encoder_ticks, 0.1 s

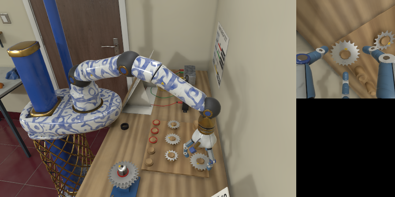R joints 34 62 12 56 -12 63 -133, 600 -298 903, 0 0 -100, -33 94 0, 96, tips 0 -57 146, 48 28 146, -49 28 146. Torso joints 585. Base. Camera 403 -838 1553, -2 84 -55, 100 0 -3
2439,2756,2182,2687,1916,2761,536,96,0,-57,146,48,28,146,-49,28,146,585,0,0,2048

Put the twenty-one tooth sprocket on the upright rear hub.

2439,2764,2181,2679,1916,2760,540,97,0,-57,146,49,28,146,-49,28,146,585,0,0,2048
